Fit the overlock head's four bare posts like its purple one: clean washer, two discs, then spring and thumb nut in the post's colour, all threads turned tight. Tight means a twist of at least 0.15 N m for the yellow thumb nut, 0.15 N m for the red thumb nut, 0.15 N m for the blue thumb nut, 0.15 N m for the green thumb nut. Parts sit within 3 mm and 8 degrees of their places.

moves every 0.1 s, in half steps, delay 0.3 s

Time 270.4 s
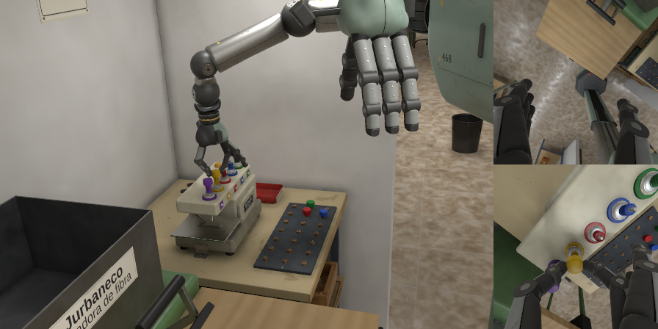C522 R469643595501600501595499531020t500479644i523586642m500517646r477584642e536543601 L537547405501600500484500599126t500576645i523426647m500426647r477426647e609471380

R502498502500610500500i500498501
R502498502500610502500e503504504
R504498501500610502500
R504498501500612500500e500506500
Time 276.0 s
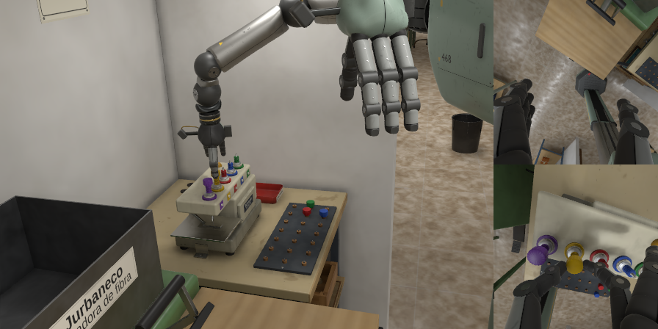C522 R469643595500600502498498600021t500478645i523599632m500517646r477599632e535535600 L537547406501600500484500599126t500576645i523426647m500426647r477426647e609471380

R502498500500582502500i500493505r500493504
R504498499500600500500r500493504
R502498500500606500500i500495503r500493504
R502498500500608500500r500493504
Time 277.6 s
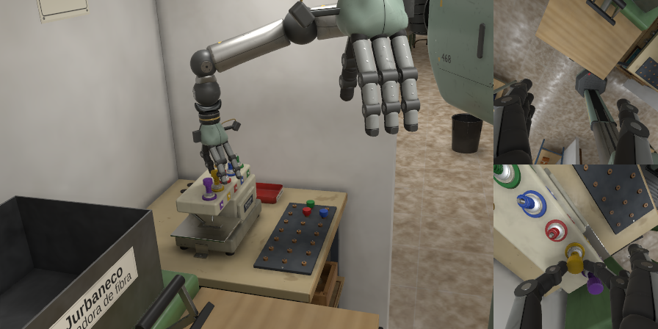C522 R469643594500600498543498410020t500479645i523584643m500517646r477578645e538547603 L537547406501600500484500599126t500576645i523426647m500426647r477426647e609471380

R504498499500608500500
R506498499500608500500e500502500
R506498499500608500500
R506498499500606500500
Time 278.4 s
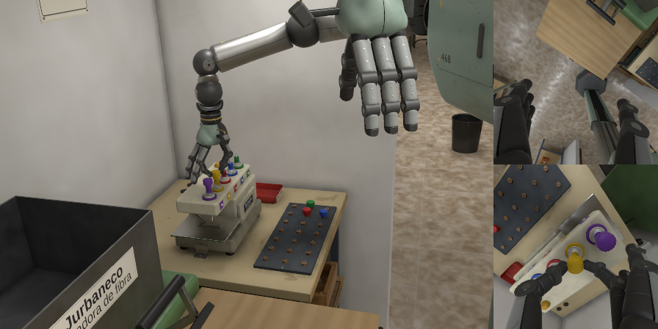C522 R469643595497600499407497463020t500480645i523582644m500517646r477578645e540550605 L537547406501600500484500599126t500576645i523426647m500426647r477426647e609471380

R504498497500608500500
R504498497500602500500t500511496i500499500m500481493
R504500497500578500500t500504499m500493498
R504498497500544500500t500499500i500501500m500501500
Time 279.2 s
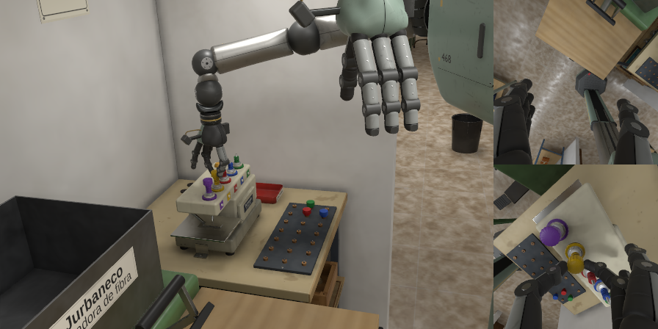C522 R469643595498600501438498579023t500479645i523582644m500520647r477578645e540554604 L537547406501600500484500599126t500576645i523426647m500426647r477426647e609471380

R502496498500394500500t500495500i500507496m500504500r500508496
R502496500500392500500t500496500i500513491m500504500r500514492
R504498499500394500500i500515490r500514492
R504496499500394500500i500513490m500501500r500513491
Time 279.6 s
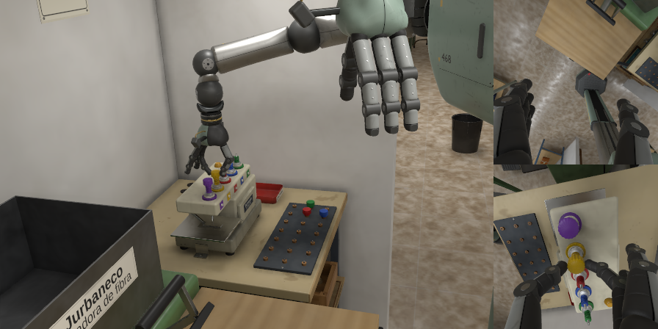C522 R469643595498600500403498523027t500477645i523582644m500522647r477578645e540551605 L537547406501600500484500599126t500576645i523426647m500426647r477426647e609471380

R504496501500394500500i500509493r500512491
R502498502500394500500i500506495r500510492
R502498500500392500500
R502496498500392500500i500502498r500504497e489482488
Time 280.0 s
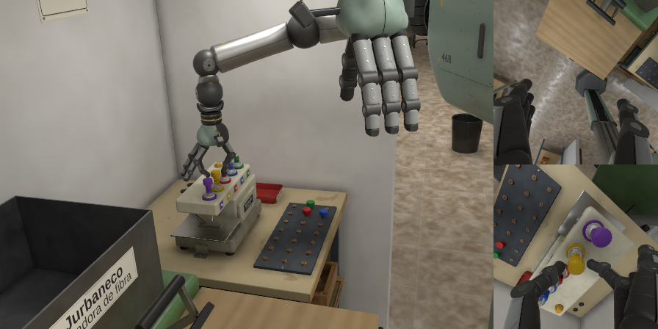C522 R469643594498600499416498446033t500474645i523597634m500525647r477593636e539549605 L537547406501600500484500599126t500576645i523426647m500426647r477426647e609471380

R502496500500394500500
R502498500500394500500
R502498500500392500500
R504498499500392500500
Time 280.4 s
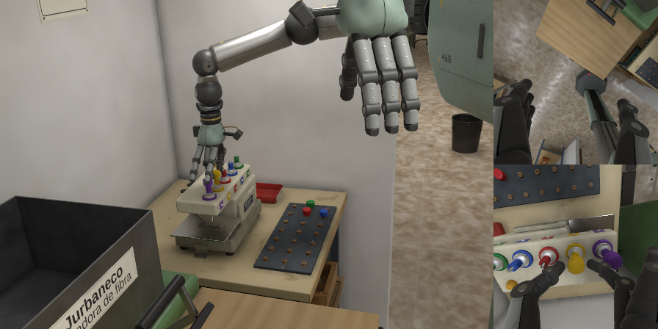C522 R469643595499600498481498402033t500474645i523602630m500525647r477602630e538545604 L537547406501600500484500599126t500576645i523426647m500426647r477426647e609471380

R504496499500394500500
R502498500500394500500e486480482
R502496500500394500500
R502496500500392500500
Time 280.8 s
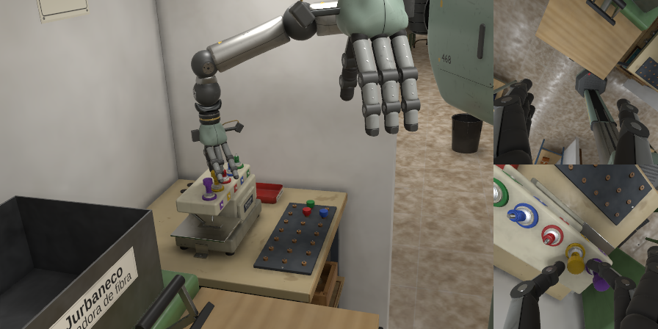C522 R469643595501600498558498418033t500474645i523602629m500525647r477602629e537543602 L537547406501600500484500599126t500576645i523426647m500426647r477426647e609471380

R502498500500394500500
R504498497500394500500
R502498498500394500500e492494491
R504498499500394500500e497502496 Le494500501
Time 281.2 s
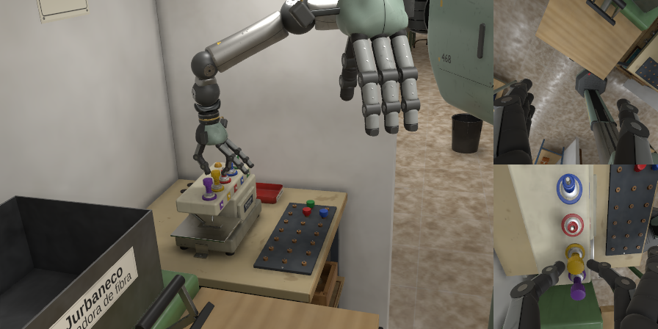C522 R469643595502600500599498486033t500474645i523602629m500525647r477602629e535538600 L537547406501600500484500599126t500576645i523426647m500426647r477426647e609471380

R504496501500394500500e498504498
R502496500500396500500t500502500m500498500
R504502499500392500500t500505500m500495500e502508498
R502496498500396500500m500495500
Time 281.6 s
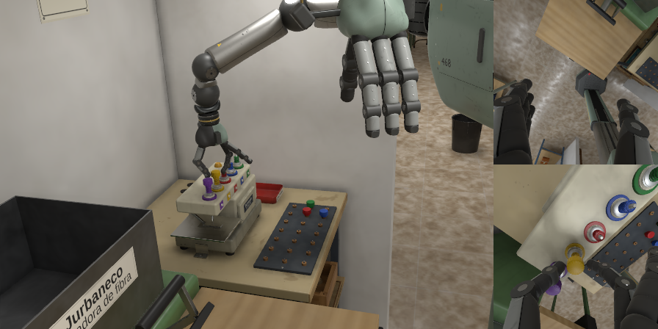C522 R469643595501600501579498562033t500474645i523602629m500525647r477602629e535537600 L537547406501600500484500599126t500576645i523426647m500426647r477426647e609471380

R504498501500416500500t500505500m500495500
R502496500500440500500t500499500m500495500
R504498501500468500500t500499500m500495500
R504498499t500501500m500499500
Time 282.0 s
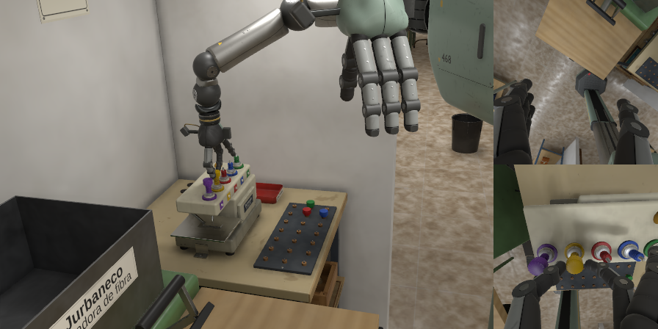C522 R469643595500600502513498599026t500477645i523602629m500521647r477602629e535536600 L537547406501600500484500599126t500576645i523426647m500426647r477426647e609471380

Rt500508498i500498502m500491497r500498501
R504498497500500500500t500515495i500495504m500483492r500494505
R504498499500504500500t500520492i500494505m500474487r500494505
R502498500500528500500t500525489i500494505m500466481r500494505
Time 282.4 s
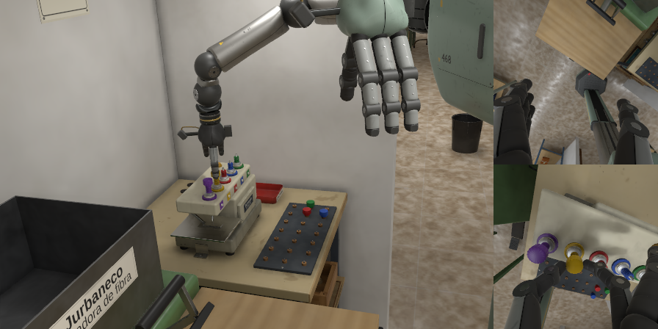C522 R469643595499600502492498600024t500477645i523602629m500518647r477602629e535535600 L537547406501600500484500599126t500576645i523426647m500426647r477426647e609471380

R502496500500556500500i500494505m500465481r500494505
R502496500500582502500t500525489i500493505m500465481r500493505
R502498500500600502500i500493505r500493504
R502498500500606500500i500493504r500493504
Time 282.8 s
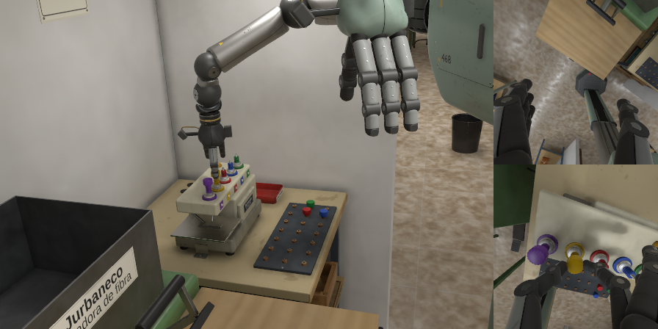C522 R469643595500600502507498600019t500479644i523596634m500517646r477596635e535536600 L537547406501600500484500599126t500576645i523426647m500426647r477426647e609471380

R502498500500606500500i500493504r500493504
R502498500500606500500i500493504r500493504
R502498500500608500500i500493504r500493504
R504498501500608500500i500493503r500494503
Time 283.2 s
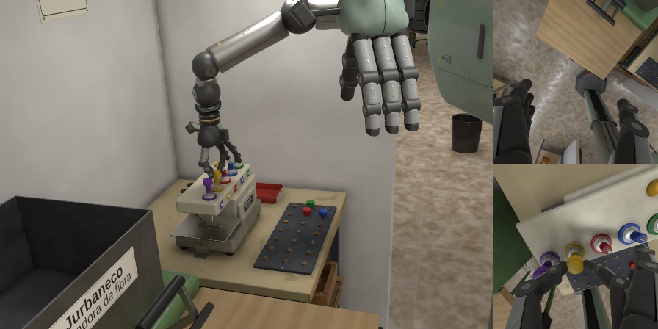C522 R469643595501600501572498569019t500480644i523588640m500517646r477588640e535541601 L537547406501600500484500599126t500576645i523426647m500426647r477426647e609471380

R504498501500608502500
R504498501500608500500
R504498499500608500500
R504498499500608500500e500508498
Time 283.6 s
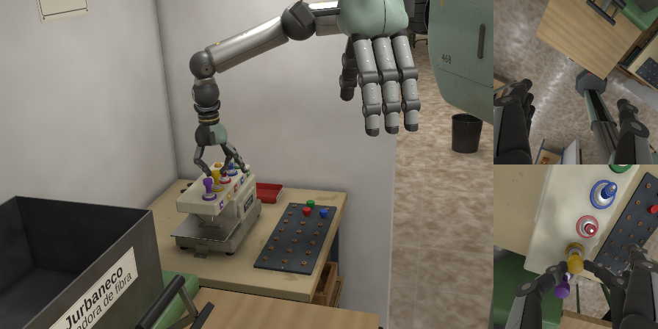C522 R469643595502600500600498495019t500480644i523580644m500517646r477580644e536545601 L537547405501600500484500599126t500576645i523426647m500426647r477426647e609471380

R504498499500608500500e500500498
R504498499500608500500
R504498499500608500500
R504498501500608500500e500502500
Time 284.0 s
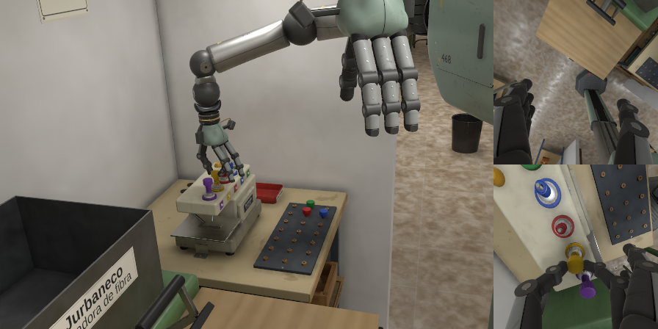C522 R469643594501600498565498424019t500480644i523578644m500517646r477579645e537547602 L537547406501600500484500599126t500576645i523426647m500426647r477426647e609471380

R506498499500606500500
R506498499502606500500
R506498499500608500500e496504499
R506498499500608500500
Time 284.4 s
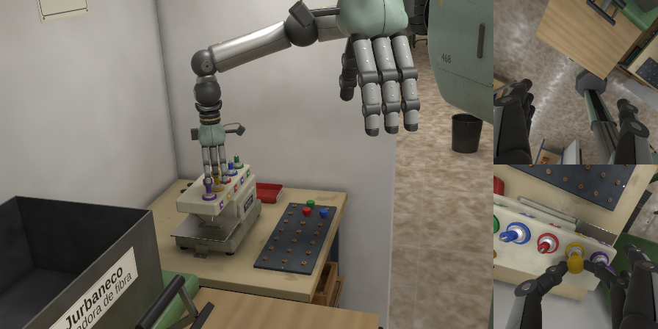C522 R469643595499600498490497401019t500480644i523578644m500517646r477579645e539548604 L537547406501600500484500599126t500576645i523426647m500426647r477426647e609471380

R506498499500606500500
R506498499500606500500
R506498499500608500500
R506498497500606500500
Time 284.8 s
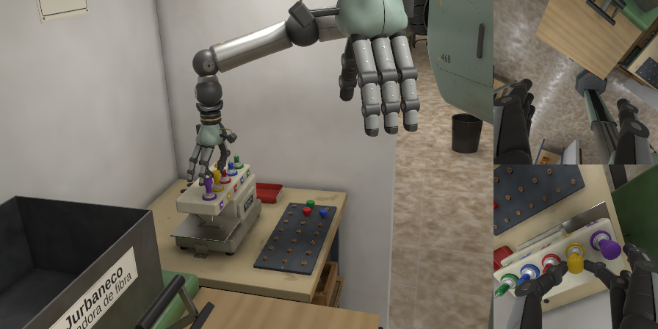C522 R469643595498600499421497439019t500480644i523578644m500517646r477579645e540550605 L537547406501600500484500599126t500576645i523426647m500426647r477426647e609471380

R506498497500598500500e494510491
R504498497500574500500
R504498497500548498500
R504498497500524498500
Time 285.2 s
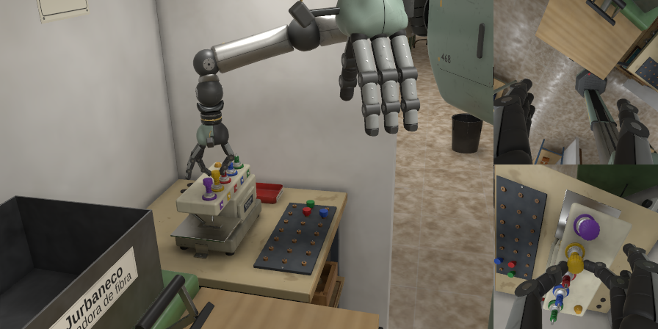C522 R469643595497600500401497513019t500480644i523578644m500517646r477579645e540552605 L537547406501600500484500599126t500576645i523426647m500426647r477426647e609471380

R504498497500510500500
hold
hold
Rt500518492i500499501m500472486r500499500
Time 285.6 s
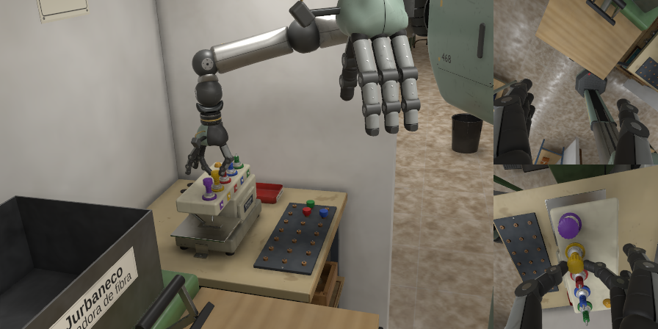C522 R469643595498600501409498542019t500480644i523578644m500517646r477579645e540553604 L537547406501600500484500599126t500576645i523426647m500426647r477426647e609471380

R504496497t500506498i500499500m500490497
Rt500499500i500500499m500500501r500501500
Ri500501500m500501500r500501500
Rt500499500i500501500
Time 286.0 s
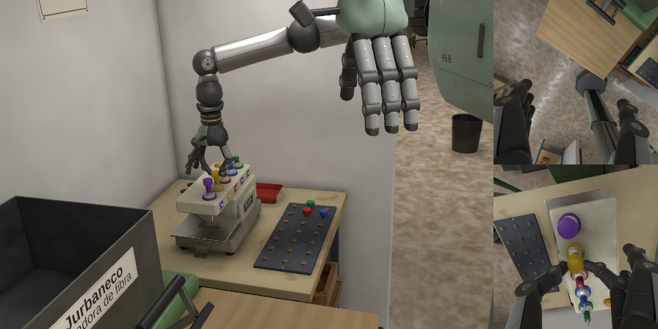C522 R469643595498600501410498543020t500480644i523578645m500518646r477578645e540553604 L537547406501600500484500599126t500576645i523426647m500426647r477426647e609471380

R504498499t500499500m500500499
Rt500497500i500501499m500502499r500501499
R504496499t500493500i500509496m500506499r500508495
R504484499t500494500i500516491m500507500r500514492e496486499
R506468501t500496500i500516490m500505500r500517490e499472506
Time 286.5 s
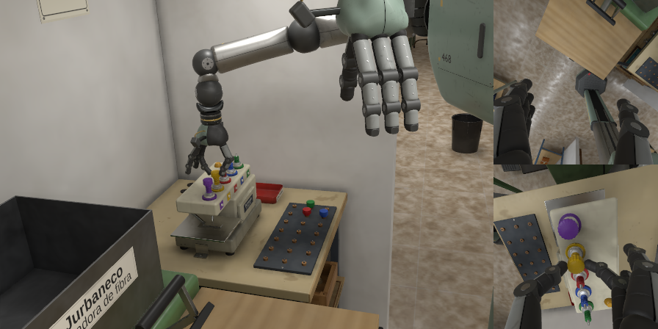C522 R469643595498600501410498543024t500478645i523579645m500521647r477579645e540553604 L537547406501600500484500599126t500576645i523426647m500426647r477426647e609471380

R527462511i500513491m500502500r500515490e516466528
R551466523500498500500i500510492r500510492e536464548
R569480531500488500500m500499500r500506495e550468558
R580496535500476500500i500504496
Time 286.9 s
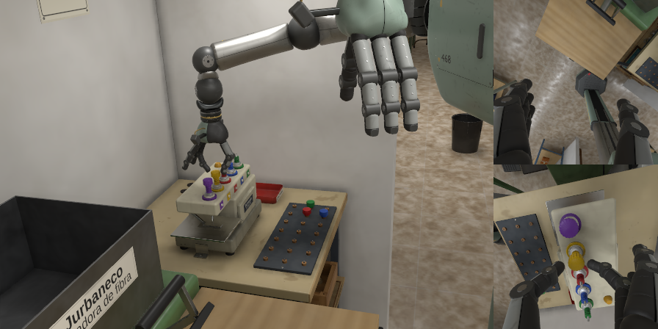C522 R470639595497600501410497543036t500473645i523593636m500527646r477594636e542548608 L537547406501600500484500599126t500576645i523426647m500426647r477426647e609471380

R582510535500460498500r500502498
R580520535500448498500i500502499
R574530533500442498500
R571536531500440498500r500503497
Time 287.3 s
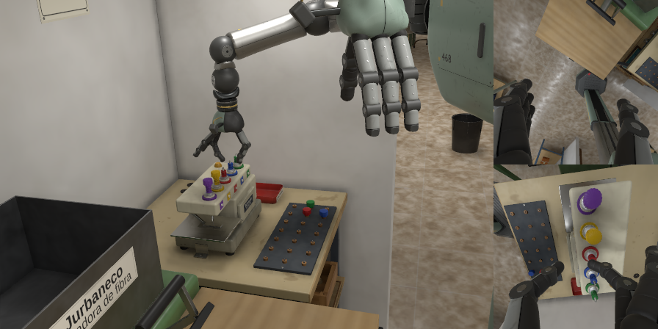C522 R485637602497600501405497531035t500473645i523601630m500526646r477602629e555543621 L537547406501600500484500599126t500576645i523426647m500426647r477426647e609471380

R571544529500440500500r500504496
R569546527500440500500r500504496
R569550527500440500500
R567552528500440500500
